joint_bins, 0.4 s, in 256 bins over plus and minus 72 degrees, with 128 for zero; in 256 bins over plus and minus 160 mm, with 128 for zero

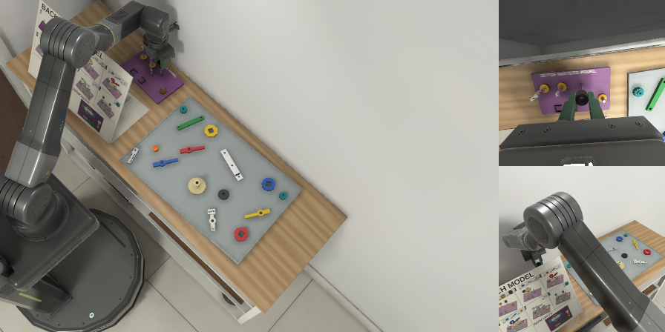R joints -19 60 56 0 64 21, 697 150 947, 0 0 -100, -3 -100 0, 23. Torso joints 539. Base. Camera 96 -619 2376, 35 18 -92, 67 -73 11

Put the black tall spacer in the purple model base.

128 130 129 128 125 128 0 128 128 128 128
